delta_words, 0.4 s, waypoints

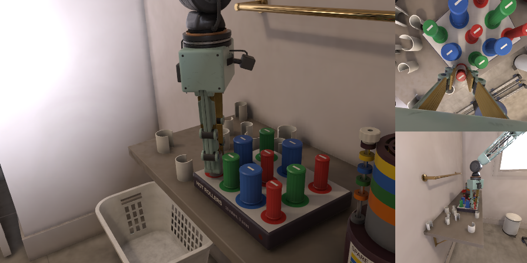R 11 361 668, 0 100 0, -25 0 -97, 33. Camera 439, -3 41 91, 100 7 0

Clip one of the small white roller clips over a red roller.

R left 1 down 8 near 1 ccw 1 close 33
